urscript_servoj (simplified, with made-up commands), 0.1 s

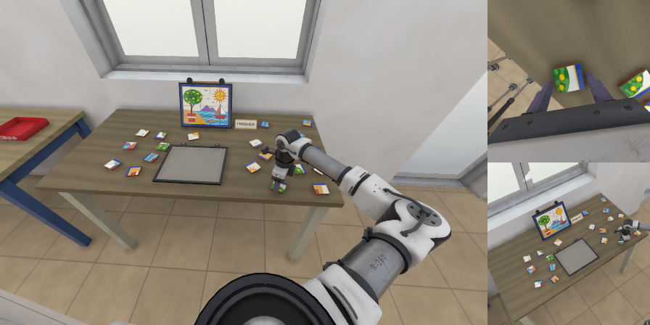R joints 50 84 -95 101 -97 86 -27, 750 2 29, 0 -1 -100, 98 -21 0, 66. Torso joints 640. Base. Camera 248 21 633, 68 18 -71, 26 -97 0
servoj([0.8782, 1.4706, -1.6584, 1.7589, -1.6915, 1.5067, -0.4719])
rq_move(101)
set_torso([0.640])
set_base([0.000, 0.000, 0.0000])

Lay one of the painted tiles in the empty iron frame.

servoj([0.8774, 1.4608, -1.6703, 1.7546, -1.7031, 1.4962, -0.4733])
